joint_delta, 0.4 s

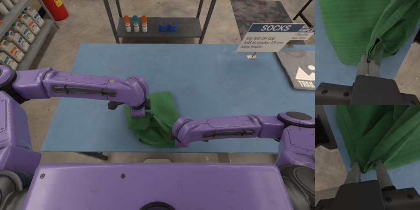R joints 52 45 85 137 -103 -107 37, 270 -95 877, 10 0 -99, 99 1 10, 35. L joints 88 38 80 129 -75 -98 33, 359 71 981, 10 0 -99, -99 -1 -10, 5. Torso joints 839. Base. Head 0 63. Camera 113 0 1535, 45 0 -89, 0 -100 0

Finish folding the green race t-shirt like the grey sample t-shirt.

R544508536539596450531509 L522492522461518488471495 B500500500
